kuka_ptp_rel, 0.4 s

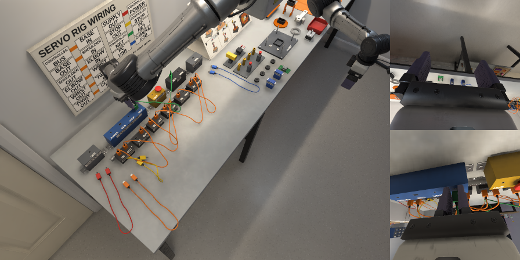R joints -32 53 -112 74 -72 -78 160, -287 -440 869, 39 0 -92, 0 100 -1, 15. L joints 11 25 -32 105 27 -99 36, 403 197 944, 0 0 -100, 0 -100 0, 94. Torso joints 570. Base. Camera 340 -798 1760, -32 40 -86, 79 62 0

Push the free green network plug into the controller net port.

R: PTP_REL {A1 0.06, A2 -0.99, A3 0.29, A4 -1.79, A5 0.01, A6 0.75, A7 0.82}
R: GRIP(0.0)
L: PTP_REL {A1 -0.01, A2 0.06, A3 0.04, A4 0.06, A5 0.03, A6 -0.05, A7 -0.01}
